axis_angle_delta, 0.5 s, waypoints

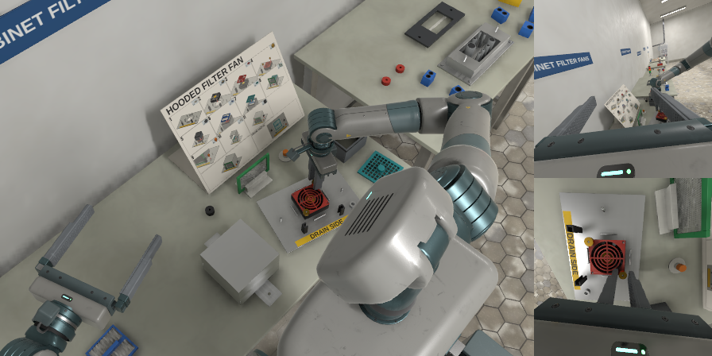R 444 -380 52, 0 0 -100, 91 -41 0, 24. L 478 153 478, 37 -93 -7, -93 -36 -9, 128. Camera 16 247 1273, 37 -37 -85, -72 -70 -1

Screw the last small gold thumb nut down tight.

right position: 0.0 0.0 0.0; rotation: 0.00 0.00 1.00 28.4; gripper: 1.3
left position: 0.0 0.0 0.0; rotation: -0.46 -0.07 0.89 0.1
